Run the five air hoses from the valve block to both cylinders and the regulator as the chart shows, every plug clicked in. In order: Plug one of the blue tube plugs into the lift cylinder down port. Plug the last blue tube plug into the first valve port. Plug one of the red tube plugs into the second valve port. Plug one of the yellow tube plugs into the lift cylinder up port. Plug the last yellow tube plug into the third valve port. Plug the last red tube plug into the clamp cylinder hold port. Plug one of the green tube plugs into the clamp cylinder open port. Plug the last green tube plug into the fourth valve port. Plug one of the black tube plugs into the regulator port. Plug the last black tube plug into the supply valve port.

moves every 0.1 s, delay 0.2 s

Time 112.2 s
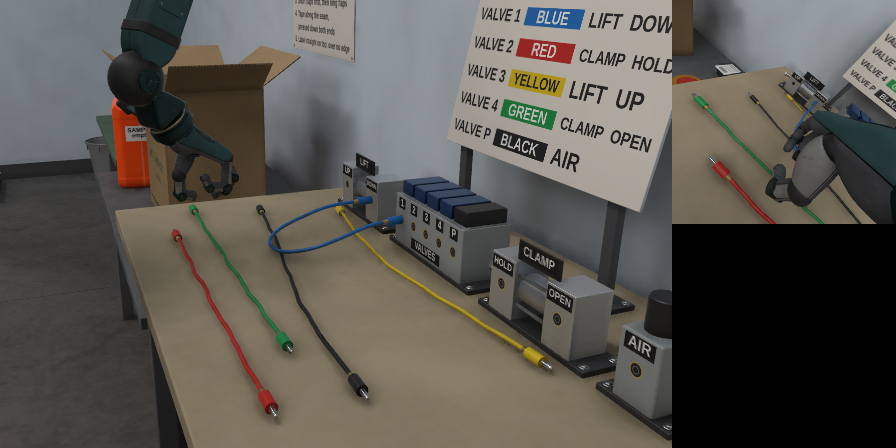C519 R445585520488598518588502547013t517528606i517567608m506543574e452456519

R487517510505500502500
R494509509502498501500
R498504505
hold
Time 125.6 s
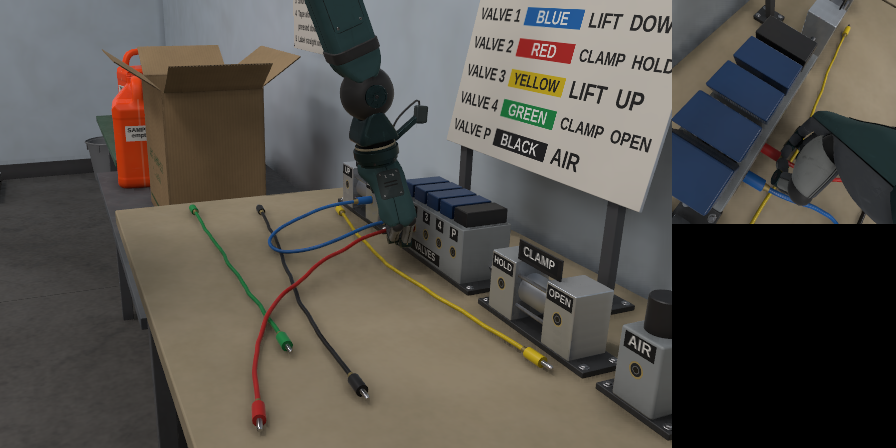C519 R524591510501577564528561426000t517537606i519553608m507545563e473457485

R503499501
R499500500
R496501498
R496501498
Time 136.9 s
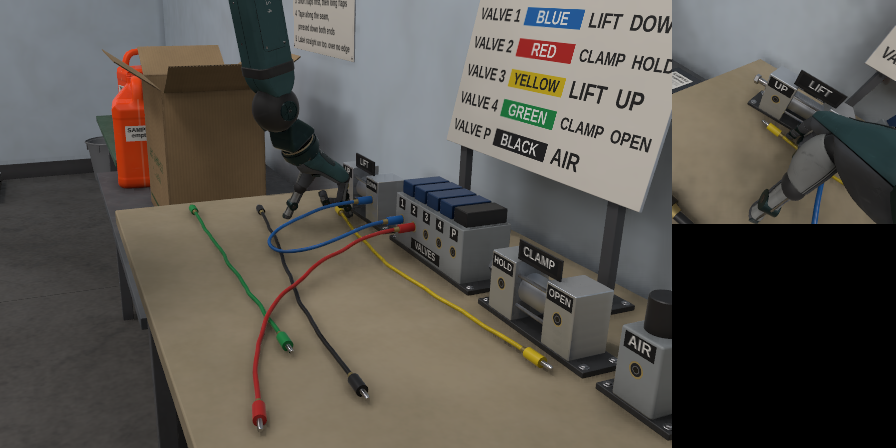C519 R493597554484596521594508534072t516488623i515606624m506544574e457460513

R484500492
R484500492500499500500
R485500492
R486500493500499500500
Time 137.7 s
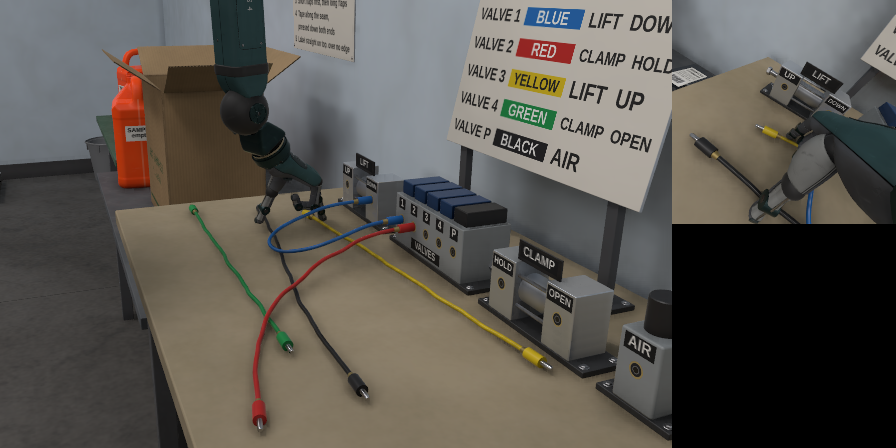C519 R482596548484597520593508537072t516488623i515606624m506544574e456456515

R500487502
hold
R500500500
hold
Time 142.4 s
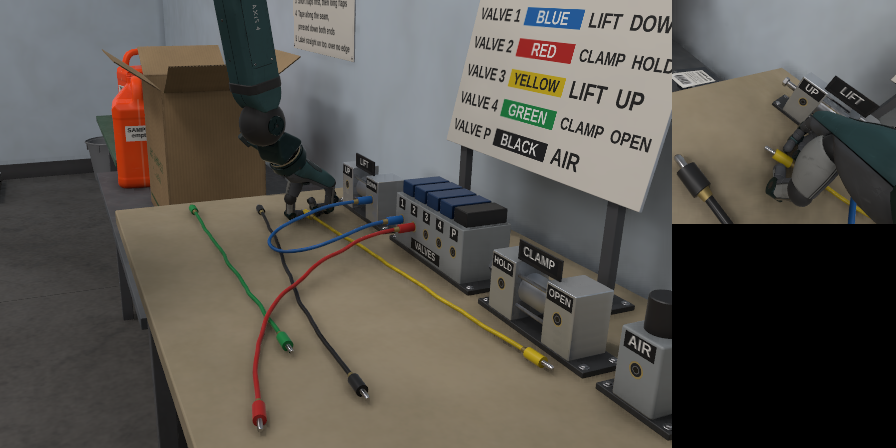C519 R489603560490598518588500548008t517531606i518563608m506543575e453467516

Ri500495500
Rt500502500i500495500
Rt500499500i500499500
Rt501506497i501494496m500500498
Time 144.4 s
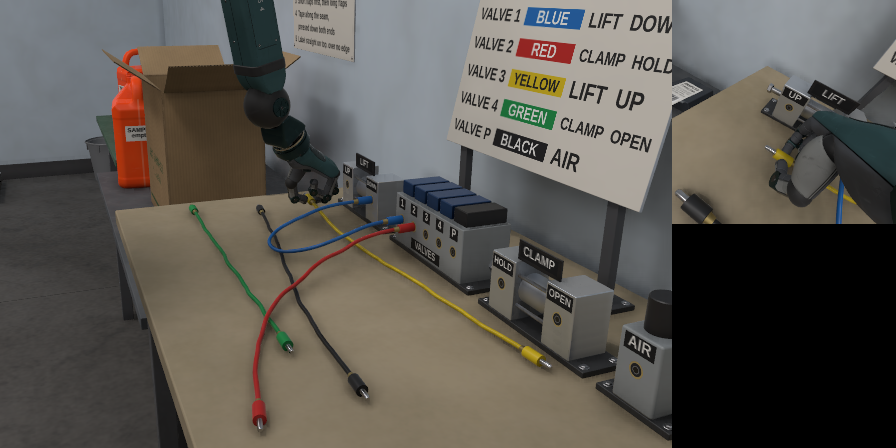C519 R490594561479593529596514526002t518534606i518557607m506544563e454459516

R504491505504525517500
R504492505504526516500
R504492505504527516500
R503493505503527515500t501509495i502490495m500501500
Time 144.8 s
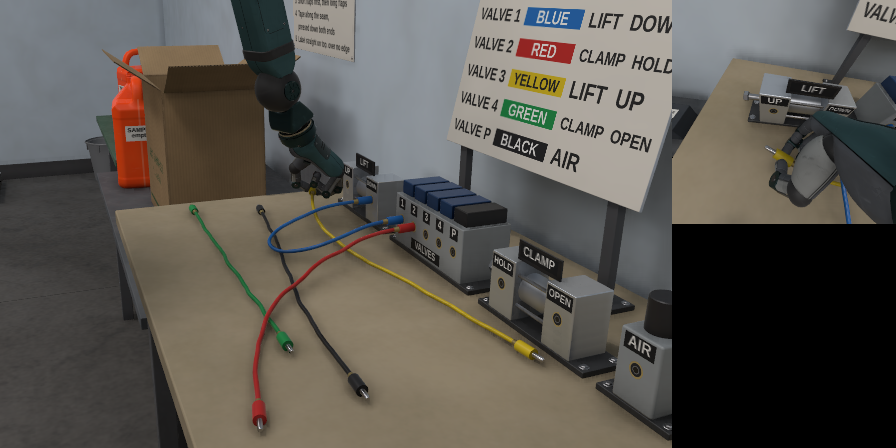C519 R491590564471585544593536492002t518534606i518557607m506544563e454455517

R503493506502527515500t501508496i502491496
R503493507501528514500
R503494508501528514500t502510495i502489494
R504494509500529513500t502513493i502487492
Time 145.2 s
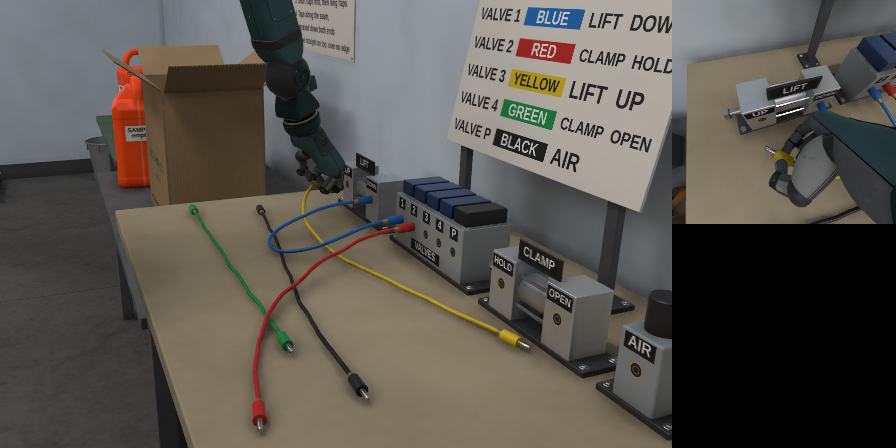C519 R492587567474577558574555460002t518534606i519557608m506545563e453454517

R505498509499528512500t502515492i502485491
R506501509498527511500t502517490i503484489
R506506507498525509500t503518489i504482488
R506508504498521507500
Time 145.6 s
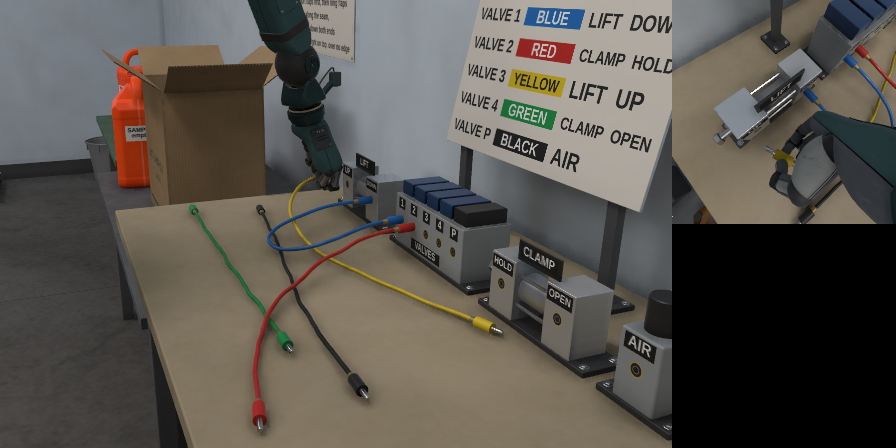C519 R494586571486574566542565436001t517535605i519557607m506545563e452456519

R506510503498514505500
R506511502499508502500
R504509501t502514493i503486492m500500499
R502504500500501500500t502511495i502488494
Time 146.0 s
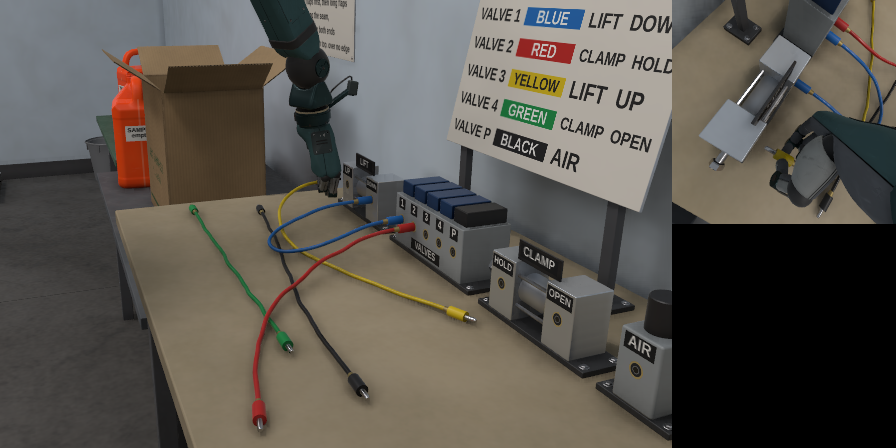C519 R497590573495575566522565428001t517535605i519557607m506545563e451463519

Rt502507497i502492496
R500500500
hold
Ri500491494
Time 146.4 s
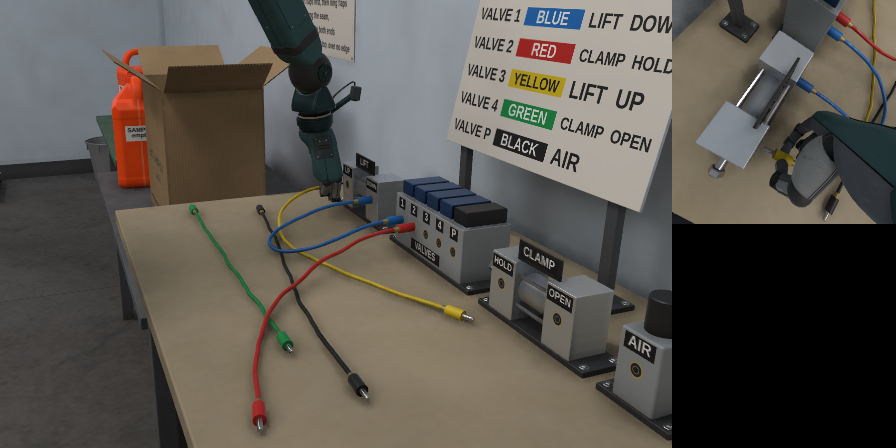C519 R497591573495575566521566427002t518535606i520557608m506545562e451465518

hold
hold
hold
hold
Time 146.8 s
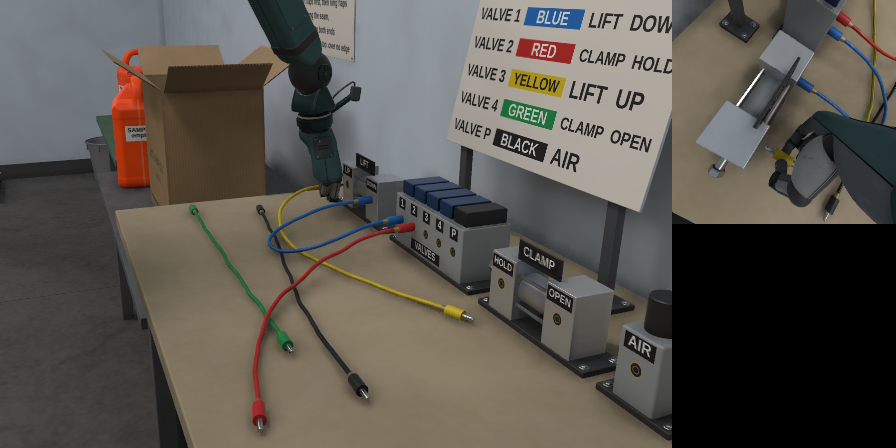C519 R497591573495575566521566427002t518534606i518557608m506545562e451465518

hold
hold
hold
hold
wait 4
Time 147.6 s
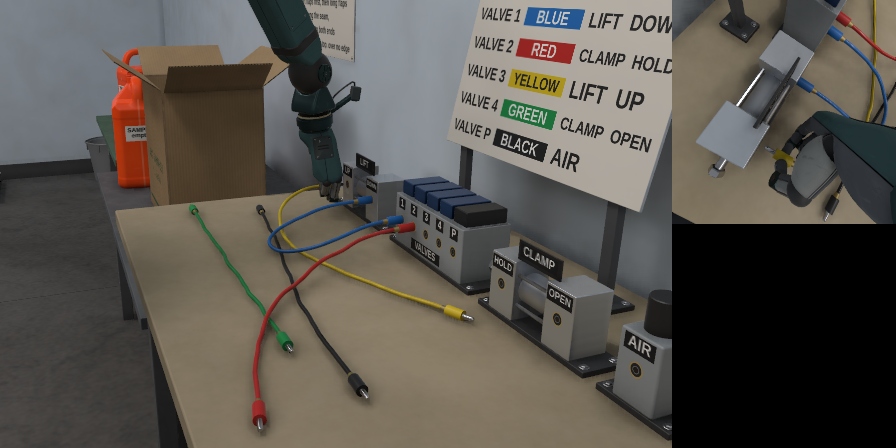C519 R497591573495575566521566427002t518534606i518557607m506545562e451465518

hold
hold
hold
hold
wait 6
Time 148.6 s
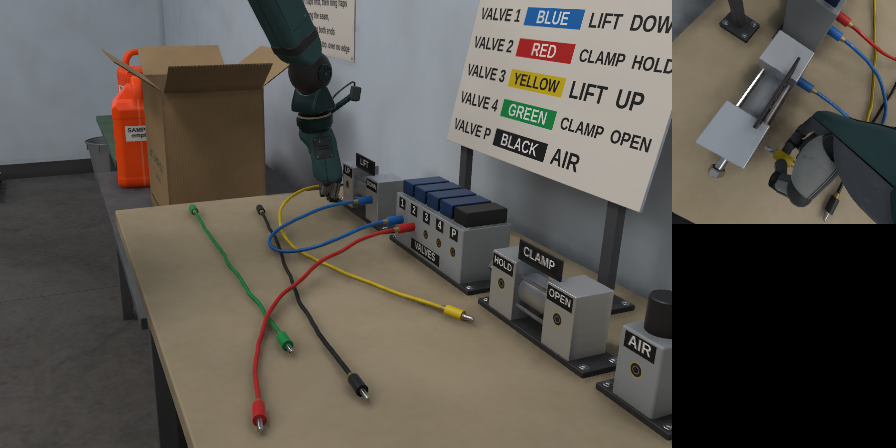C519 R497591573495575566521566427002t518534606i518557607m506545562e451465518

hold
hold
hold
hold
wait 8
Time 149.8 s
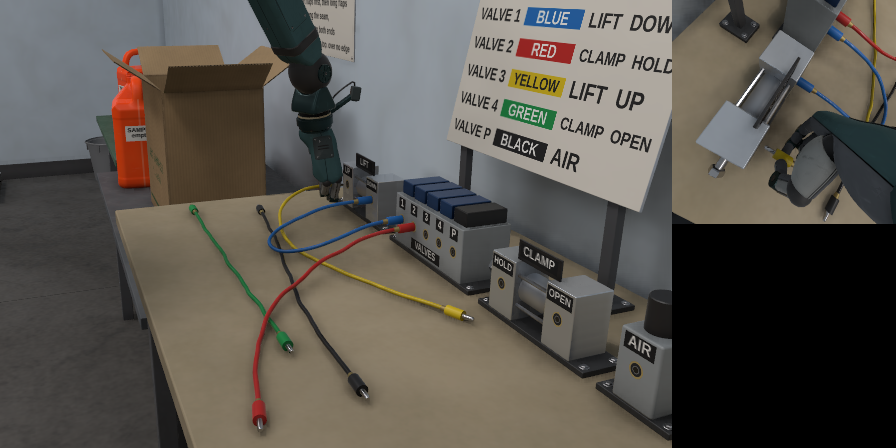C519 R497591573495575566521566427002t518534606i518557607m506545562e451465518

hold
hold
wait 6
Rt500508496i502492496m500500501
hold
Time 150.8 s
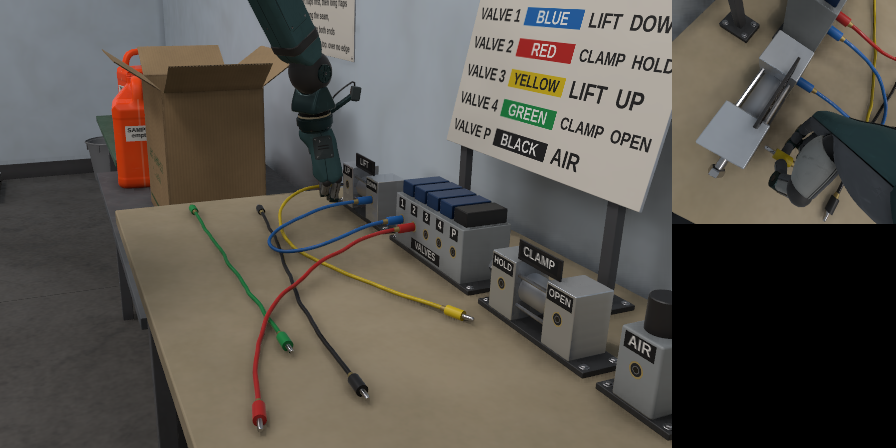C519 R497591573495575566521566427002t518534606i518557607m506545562e451465518

hold
hold
hold
hold
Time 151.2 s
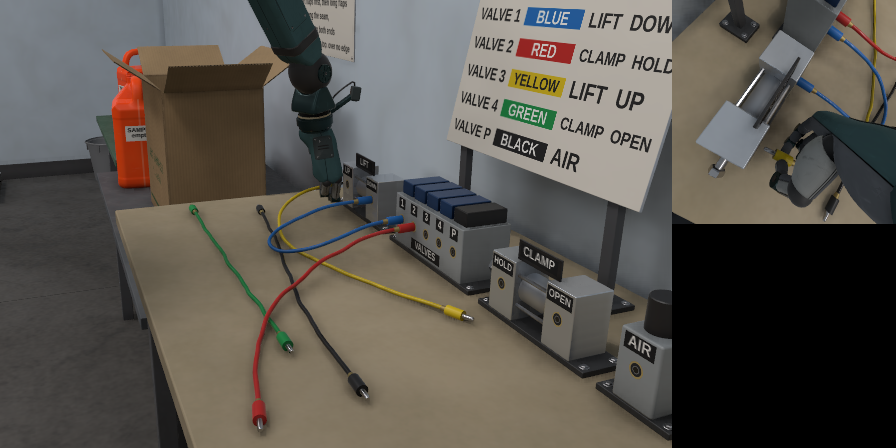C519 R497591573495575566521566427002t517534606i520557608m506545563e451465518

R503500500
R505500500
R506500501
R505499501
R504499501
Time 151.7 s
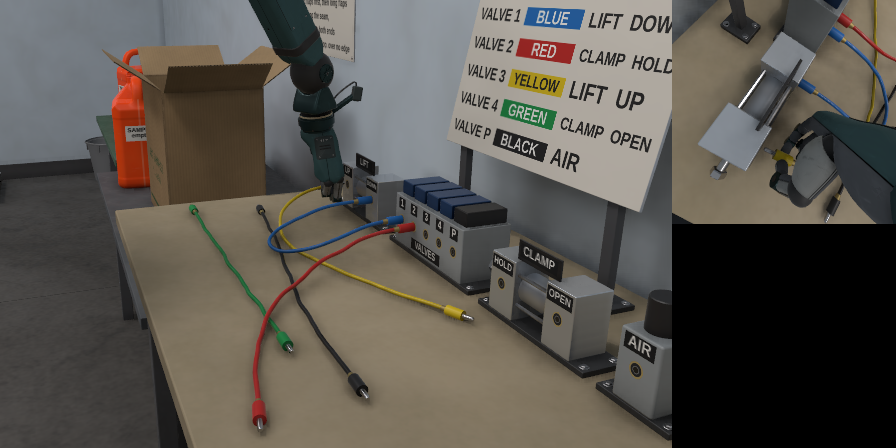C519 R499591573495575566521566427002t517534606i520557608m506545563e451466518

R504499502
R504500502
R505500502t502509495i501490495
Rt502511494i501488493
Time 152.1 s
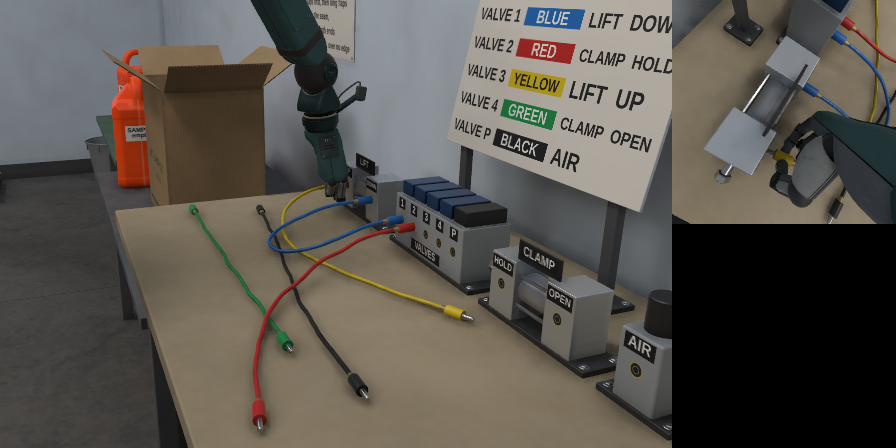C519 R500591574495575566521565427002t517534606i520557608m506545563e451468517

Rt503513493i502487492
Rt503515492i502485491
Rt504517490i504483489
Rt504518489i504482488
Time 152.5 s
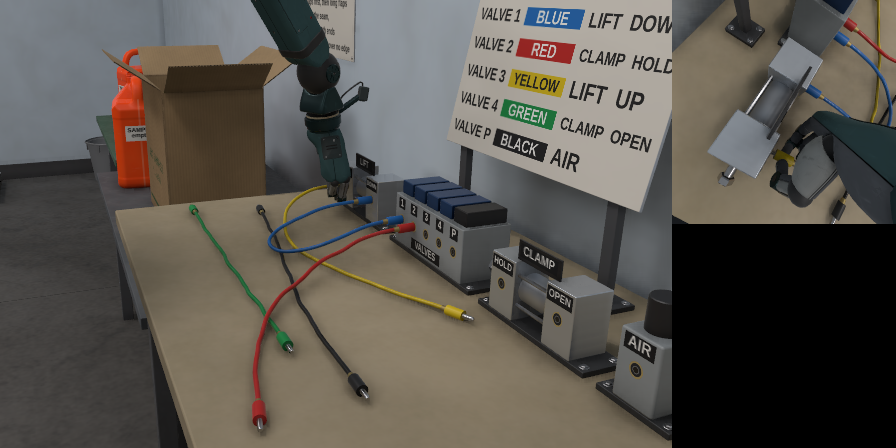C519 R501591574496575566521565427002t517535605i518557607m506545563e451469517

hold
hold
hold
R502499501
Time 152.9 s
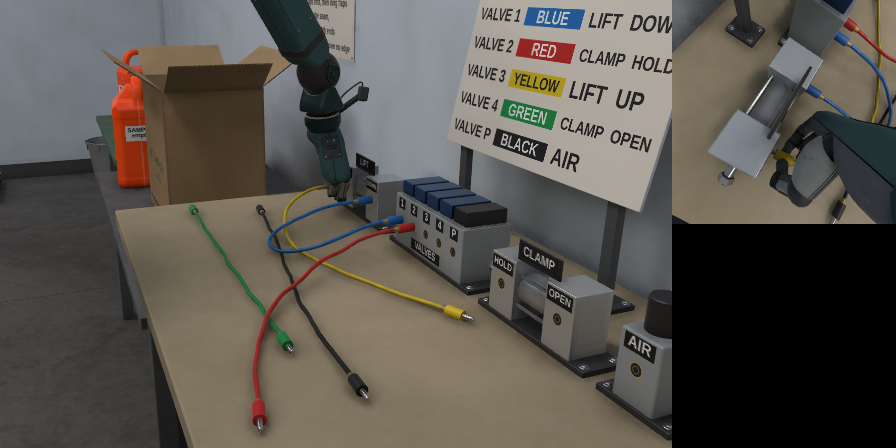C519 R501591574496575566521565427001t517535605i519557607m506545563e451469517

R503499501
R505499502
R507499503
R509498504
R506498503
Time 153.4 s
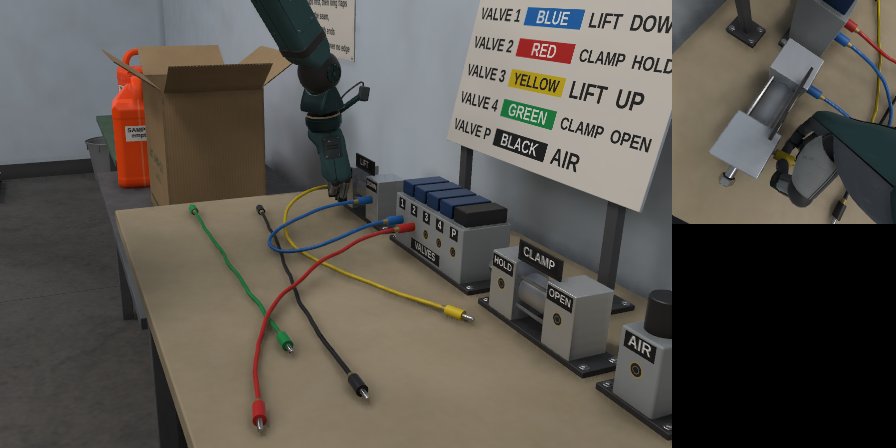C519 R502591575495575566521565427001t517535605i519557607m506545563e451470517

Rt503514493i503486491
R503499502t501505498i501495498
R501499500t500499500i500501500
Rt501496502i500502500
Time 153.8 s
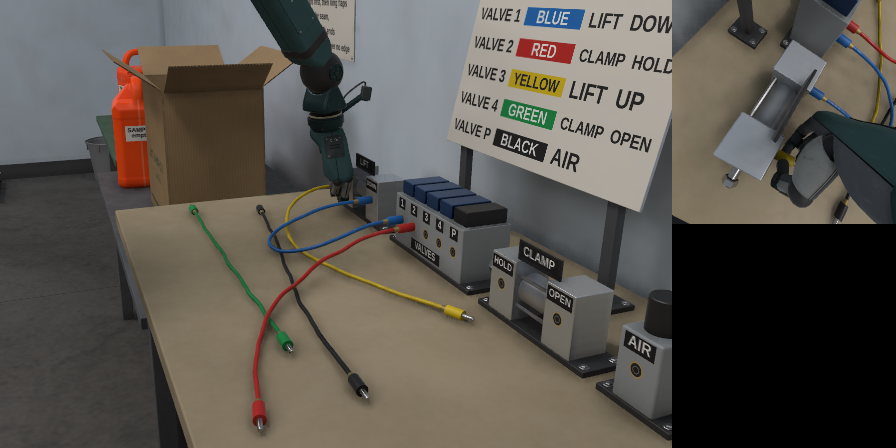C519 R502591575496575566521565427001t516535605i518558608m506545563e451471517

Rt501495501i500504499
R497500499501499499500
R493501497501498498500t500498499i499503500
R492500496502498498500m500499505
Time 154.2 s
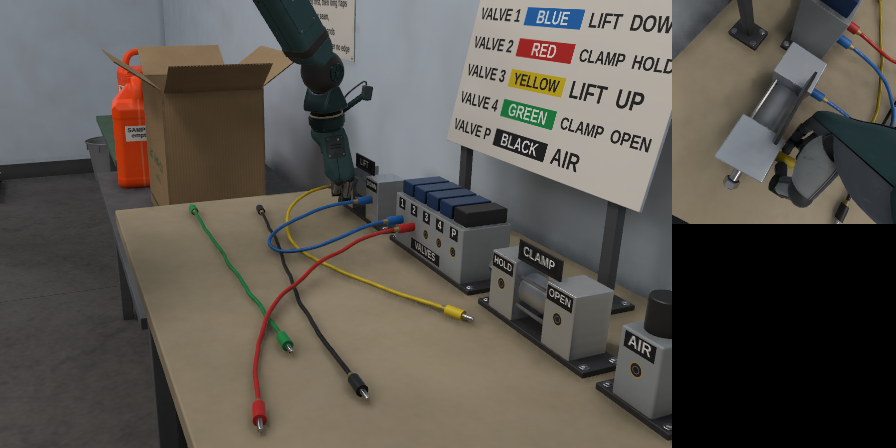C519 R502591574496575567522566428008t516530607i518562607m506545563e452469517

R492500496502498498500t501500500m500499506
R492500496502498498500i500501500m500500506
R492500496501498498500m500500506
R495500497m500499505
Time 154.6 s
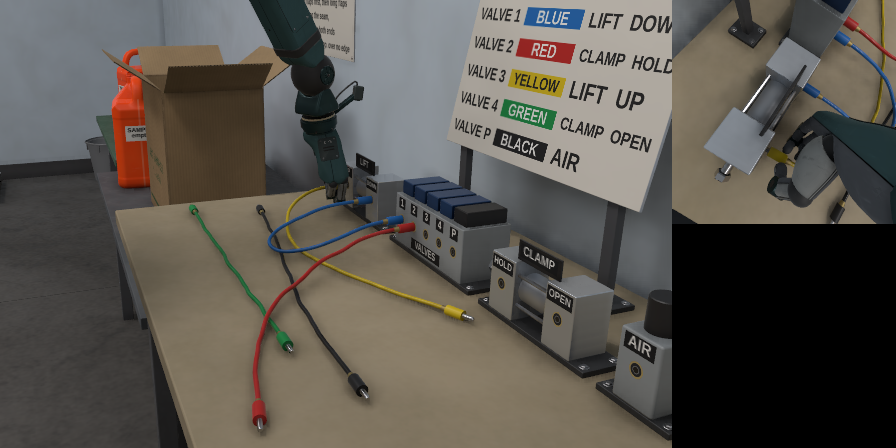C519 R499591573496573568526567430009t517530606i518563608m506544568e452465518

Rm500499504
R500500500500500500500m500500502
Rt500505500i500495500
hold
hold
